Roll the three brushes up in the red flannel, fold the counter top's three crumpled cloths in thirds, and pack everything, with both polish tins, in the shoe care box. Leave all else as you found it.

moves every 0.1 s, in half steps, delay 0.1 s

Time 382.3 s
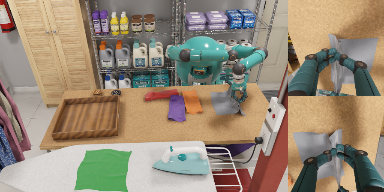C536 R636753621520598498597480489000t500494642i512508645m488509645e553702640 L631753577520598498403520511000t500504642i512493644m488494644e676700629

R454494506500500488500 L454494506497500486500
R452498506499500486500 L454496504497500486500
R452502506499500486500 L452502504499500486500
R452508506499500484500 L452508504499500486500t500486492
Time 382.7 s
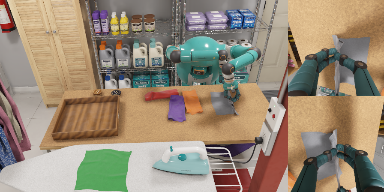C536 R626753623531595497595469489000t500494642i512508645m488509645e537703639 L621753578531595497405531511000t500504642i512494644m488494644e663700627

R454516506499500484500 L454514506499500484500
R456520505499500486500e428518507 L456518505497500484500
R460524504499500486500 L458524505497500484500
R462528504499500486500 L460528504499500486500
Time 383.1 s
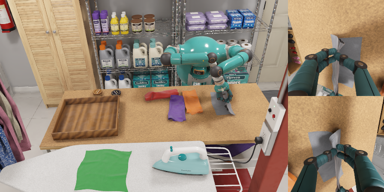C536 R618757623540591496591460490000t500494642i512508645m488509645e521708640 L613756579540591495409541510000t500504642i512494644m488494644e649702626

R464532503499500486500 L464532503499500486500
R468532505498500488500 L470532502498500488500
R476530503498500490500 L476530503498500490500
R482528502501500494500 L482528502
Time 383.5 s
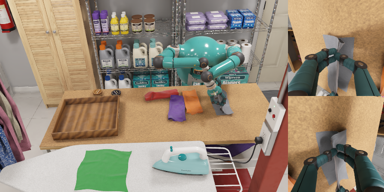C536 R611764624549587495586451490000t500494642i512508645m488509645e509714642 L606764580549587495414549509000t500504642i512494644m488494644e639707626

R486528503501500496500 L486528501499502496500
R488528502499500496500 L488526500499502496500
R490526502499500496500e481514506 L490524500499500494500
R492522502499500496500e487508505 L492522502
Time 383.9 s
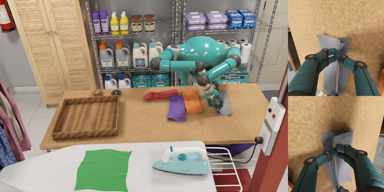C536 R609769624552586494585448490000t500494642i512508645m488509645e505718643 L604769580552585494415552510000t500504642i512494644m488494644e634711626

R496514501 L498514500500500498500
L500504500
L500502500
hold
